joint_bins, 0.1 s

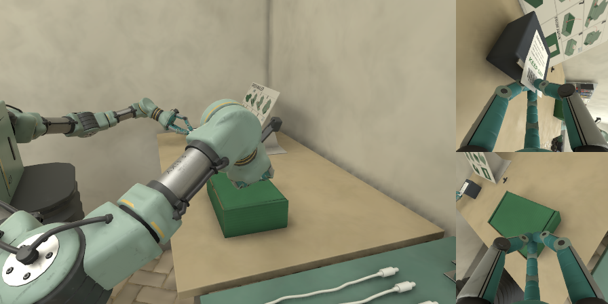R joints 75 62 -53 89 -103 82 -73, 605 -325 169, 51 55 -66, -9 -73 -68, 0, tips 0 -6 146, 7 5 147, -7 5 147. L joints 64 49 -40 47 -90 73 -68, 708 425 78, 68 -58 -45, 50 -9 86, 4, tips 0 12 147, 6 -3 147, -10 -5 149. Torso joints 223. Base. Camera 295 -828 441, 41 84 -34, 89 -45 -3

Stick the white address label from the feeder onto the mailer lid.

128 128 128 129 128 128 128 1 128 128 128 128 128 128 128 128 128 129 132 128 136 127 129 135 0 128 125 126 125 130 126 132 130 125 128 128 128 128
